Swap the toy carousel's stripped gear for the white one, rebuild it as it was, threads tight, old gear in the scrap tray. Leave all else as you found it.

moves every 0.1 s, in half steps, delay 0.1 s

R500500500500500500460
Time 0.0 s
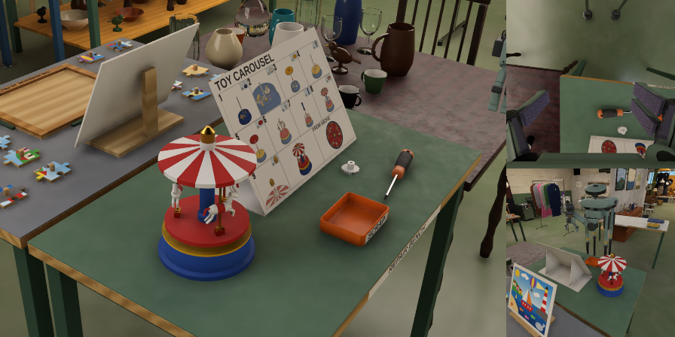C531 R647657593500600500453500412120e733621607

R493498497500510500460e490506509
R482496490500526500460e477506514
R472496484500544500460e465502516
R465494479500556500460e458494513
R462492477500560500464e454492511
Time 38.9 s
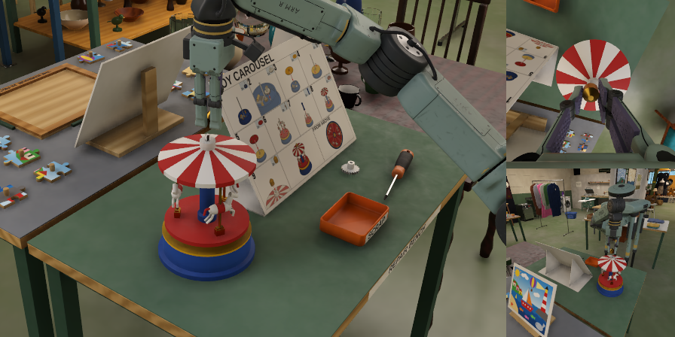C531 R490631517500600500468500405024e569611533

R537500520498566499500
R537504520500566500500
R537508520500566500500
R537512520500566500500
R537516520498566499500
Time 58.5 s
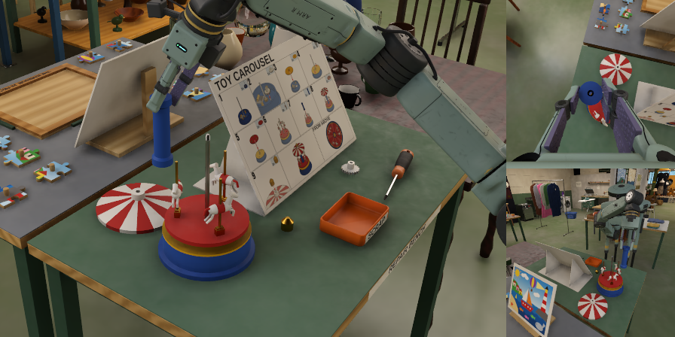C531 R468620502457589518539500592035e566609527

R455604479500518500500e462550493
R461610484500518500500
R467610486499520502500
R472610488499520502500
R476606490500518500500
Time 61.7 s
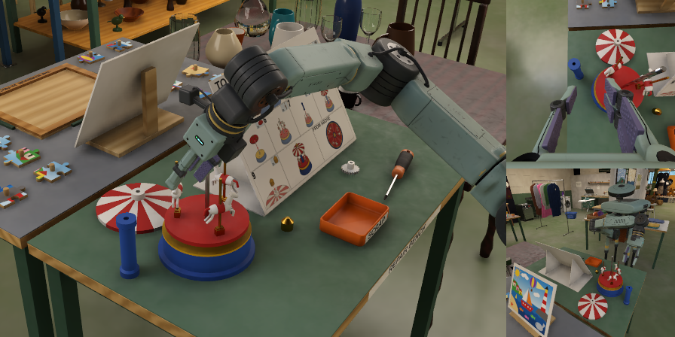C531 R483646492456584532560501580045e566618536

R605496549509498510500
R600518562511496511500
R585540571510496513500
R569558573512498514500
R548574572512498514500
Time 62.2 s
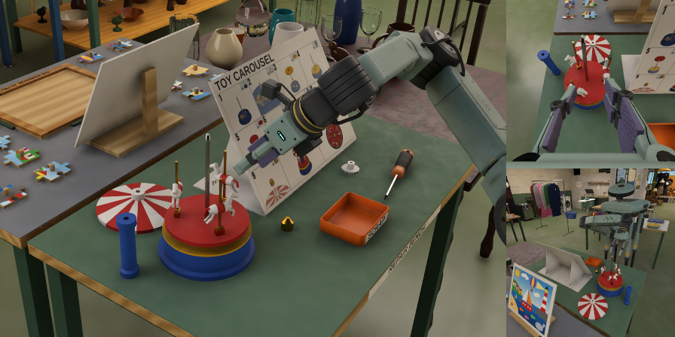C531 R509650507445575538557501582045e590619556

R522582566512496514500
R493580552510498513500
R474572537508498512500
R465552522505498509500
R464536513
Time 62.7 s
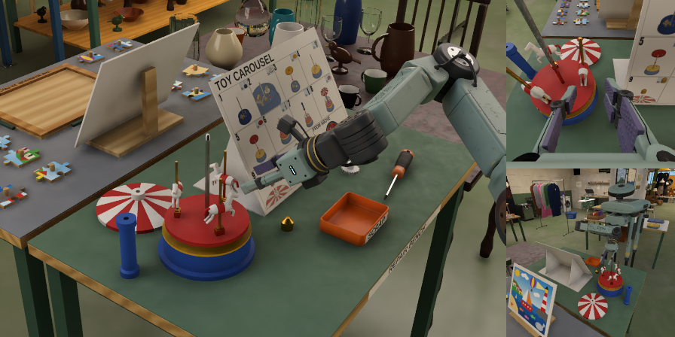C531 R509671522435563543555500584045e604633567

R478518506502500501500
hold
hold
hold
R484512506
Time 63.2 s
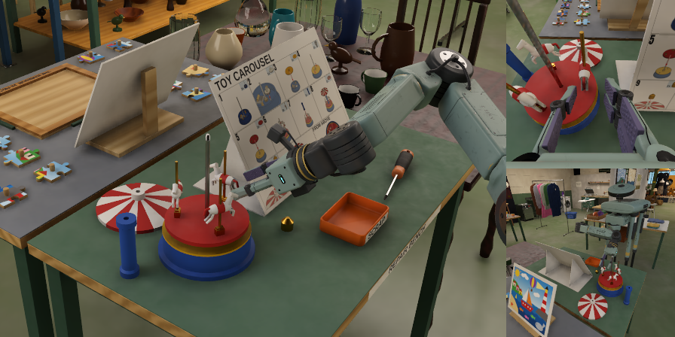C531 R506673523434562543555500584045e603634567

R472524514499502502500
R468528519
R471526518
R477522514
R484516513
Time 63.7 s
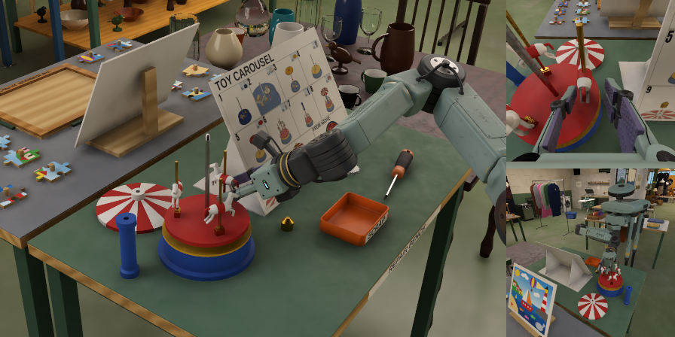C531 R499679527434562544556500583045e600637567

R491508505
R497502501
hold
R502500501500500500478
hold
R500500500
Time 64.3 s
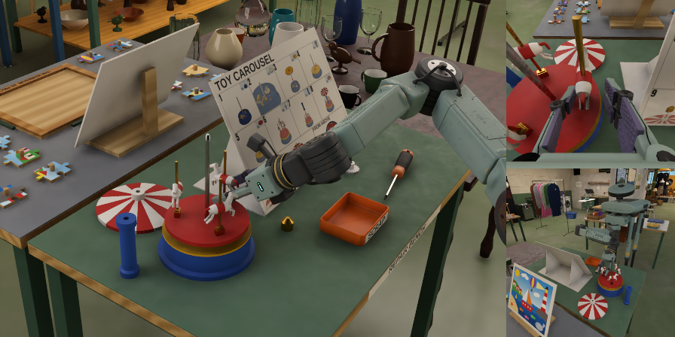C531 R498681528434562544555500583045e599639567

hold
hold
hold
hold
R500500500500500500492
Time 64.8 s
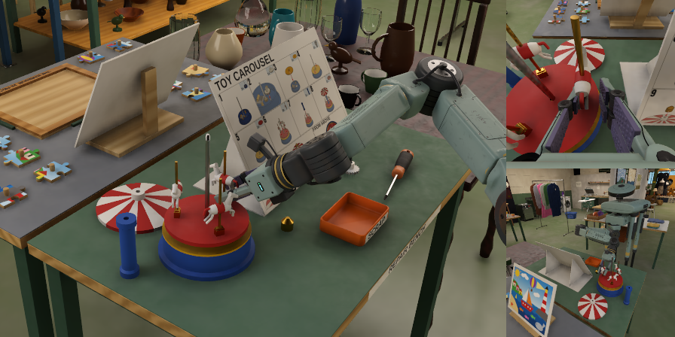C531 R498681528434562544556500583028e599639567

hold
hold
hold
hold
R500476500
R500448500
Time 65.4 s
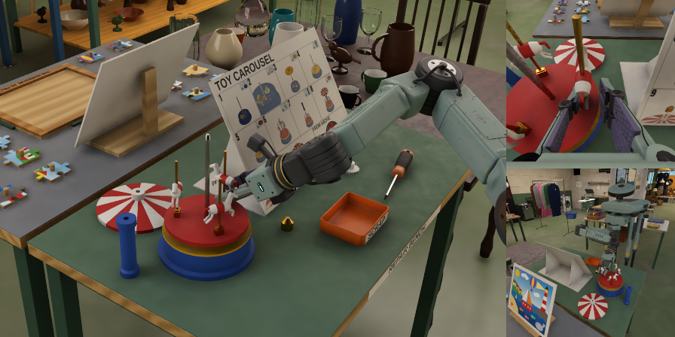C531 R498681528434562544555500583028e599638567

R500426500
R500418500
R500414500
R500416500
R500416500
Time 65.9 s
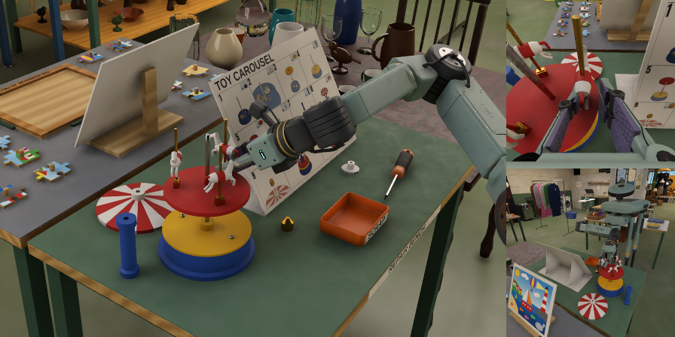C531 R498662528435562544555500583028e601630566

R500416500
R500414500e488494493
R498420499e481502494
R498436499e488490493
R501448498
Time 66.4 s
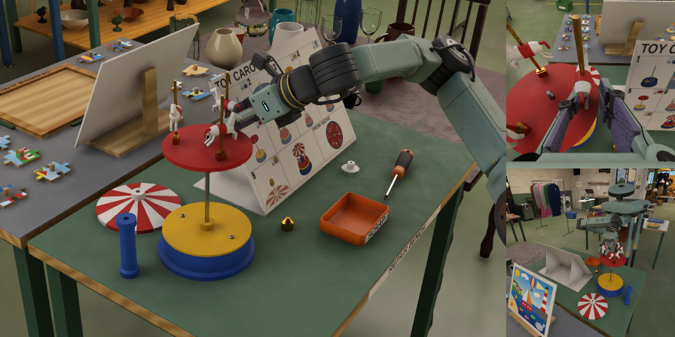C531 R498640528435562543555500583028e599625563

R503460493
R505470483
R513468458
R522470433
R529486415
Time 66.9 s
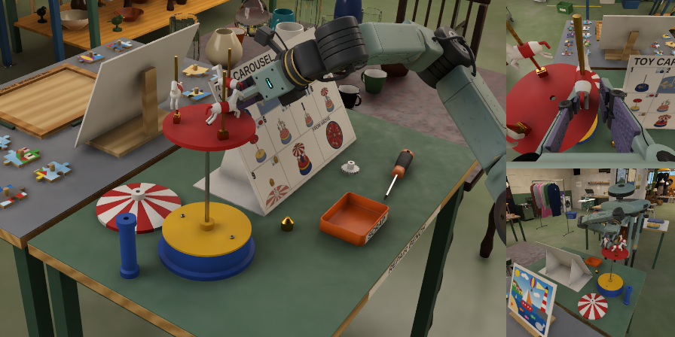C531 R499628523434562544555500583028e598619559

R532510409
R531538407
R528564412
R526582424e457506478
R524594438
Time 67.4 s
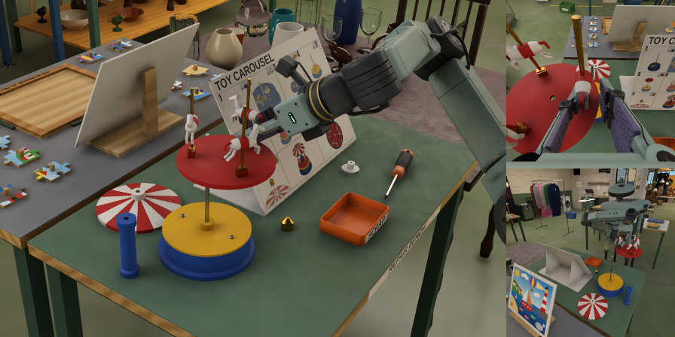C531 R507634499434561544556500583028e589612551

R520604448
R516604457498498499500
R515608465
R513612473
R513616479e452542486
